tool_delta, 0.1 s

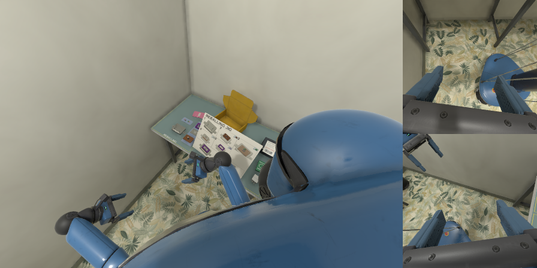R -76 665 256, -73 68 5, 6 0 100, 94. L -390 781 124, 50 76 40, 63 0 -78, 94. Base. Camera 1732, 0 80 60, 100 0 0

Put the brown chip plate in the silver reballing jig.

R500500500 L500500500 B501501499
